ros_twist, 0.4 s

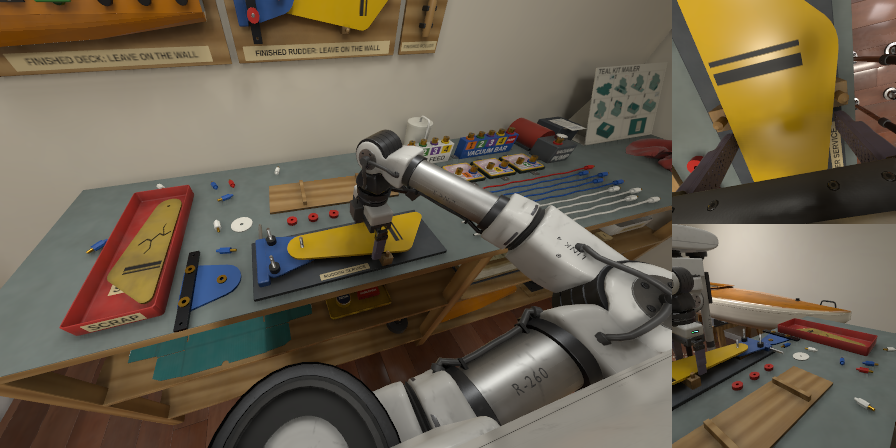R 591 -206 51, 0 0 -100, -100 1 0, 110. Base. Camera 248 -23 474, 68 -20 -71, -29 -96 0

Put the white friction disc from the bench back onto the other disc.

twist: {linear: {x: 0.012, y: 0.021, z: 0.105}, angular: {x: 0.00, y: 0.00, z: 0.00}}
gripper: {position: 0.080}
cmd_vel: {linear: {x: 0.000, y: 0.000}, angular: {z: 0.000}}
